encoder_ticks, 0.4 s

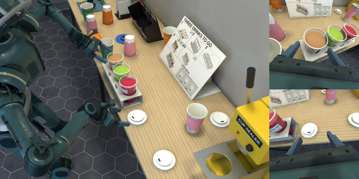R joints 68 64 -93 124 -159 47 69, 497 -200 948, 74 24 -63, 31 -95 0, 85. L joints 58 76 -78 134 -156 46 64, 460 227 987, 76 -26 -59, -31 -95 1, 96. Torso joints 435. Base. Camera 432 -986 1927, 11 70 -71, 99 -16 0
2827,2779,990,3459,240,2582,2831,85,2705,2910,1155,3572,274,2569,2774,96,435,0,0,2048

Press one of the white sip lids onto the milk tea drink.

2830,2630,986,3342,231,2594,2847,85,2775,3089,1214,3662,455,2592,2731,88,435,0,0,2048
